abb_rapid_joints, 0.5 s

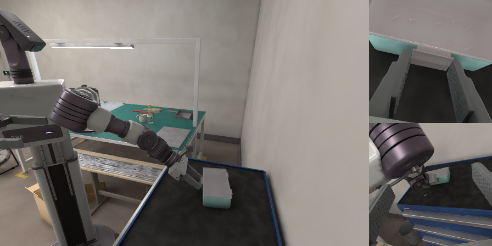R joints 60 29 -29 139 -58 -19 -70, 433 66 329, 32 94 -7, 94 -33 -12, 104. L joints 101 -10 124 111 16 -31 60, 518 552 42, 43 62 -66, 82 -57 0, 46. Torso joints 781. Camera 996 208 522, -81 46 -36, 48 88 2
T_ROB_R: MoveAbsJ [60.0,28.6,-29.3,139.5,-58.0,-18.5,-69.6], vmax, fine, tool0;
T_ROB_R: g_MoveTo 104.0;
T_ROB_L: MoveAbsJ [101.0,-9.9,123.6,111.3,16.0,-31.2,59.8], vmax, fine, tool0;
T_ROB_L: g_MoveTo 46.3;
Set_torso [781.3];

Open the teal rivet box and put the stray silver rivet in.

T_ROB_R: MoveAbsJ [60.2,28.6,-29.3,139.3,-58.1,-18.5,-69.5], vmax, fine, tool0;
T_ROB_L: MoveAbsJ [110.7,1.4,121.3,99.5,36.4,-4.3,43.9], vmax, fine, tool0;
T_ROB_L: g_MoveTo 36.9;
Set_torso [780.1];
